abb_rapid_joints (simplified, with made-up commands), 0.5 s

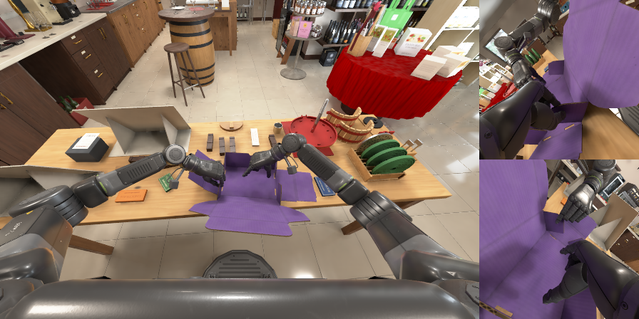R joints 41 28 -49 83 80 -70 -57, 451 -76 869, 0 7 -100, 1 100 7, 65, tips 16 -6 125, 18 104 124, 7 43 74, -10 40 66, -21 39 60. L joints 48 43 -70 95 103 -52 -63, 395 82 880, 0 -21 -98, 5 98 -21, 0, tips 16 -41 123, 17 -52 125, 6 -45 63, -10 -43 56, -22 -42 51. Torso joints 379. Base. Head 0 52. Camera 67 0 1464, 62 0 -78, 0 -100 0
T_ROB_R: MoveAbsJ [41.0,28.2,-48.6,83.1,80.3,-70.4,-56.8], v10, fine, tool0;
T_ROB_R: g_MoveTo 64.8;
T_ROB_R: Set_thumb [15.8,-6.0,124.7];
T_ROB_R: Set_index [18.2,104.4,124.4];
T_ROB_R: Set_middle [6.6,43.3,74.2];
T_ROB_R: Set_ring [-10.0,39.8,66.2];
T_ROB_R: Set_little [-20.9,39.2,59.7];
T_ROB_L: MoveAbsJ [48.3,43.4,-69.6,94.7,102.6,-51.6,-63.1], v10, fine, tool0;
T_ROB_L: g_MoveTo 0.0;
T_ROB_L: Set_thumb [16.1,-41.0,123.0];
T_ROB_L: Set_index [16.7,-51.7,125.3];
T_ROB_L: Set_middle [6.4,-44.8,63.1];
T_ROB_L: Set_ring [-10.3,-42.9,56.2];
T_ROB_L: Set_little [-21.9,-41.9,50.6];
Set_torso [378.8];
Set_base [0.0,0.0,0.0];
Set_head [0.0,51.6];

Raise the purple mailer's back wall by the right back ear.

T_ROB_R: MoveAbsJ [32.6,38.9,-33.2,84.3,100.5,-71.3,-70.9], v200, fine, tool0;
T_ROB_R: g_MoveTo 70.0;
T_ROB_R: Set_thumb [15.6,-11.5,123.3];
T_ROB_R: Set_index [15.5,105.9,123.4];
T_ROB_R: Set_middle [6.6,43.3,74.1];
T_ROB_R: Set_ring [-10.1,39.8,65.6];
T_ROB_R: Set_little [-21.2,39.0,59.2];
T_ROB_L: MoveAbsJ [49.4,39.0,-68.8,85.5,105.9,-56.7,-68.8], v80, fine, tool0;
T_ROB_L: Set_thumb [18.6,-73.7,104.5];
T_ROB_L: Set_index [24.6,-16.5,102.4];
T_ROB_L: Set_ring [-10.4,-43.2,56.1];
T_ROB_L: Set_little [-21.5,-42.0,50.5];
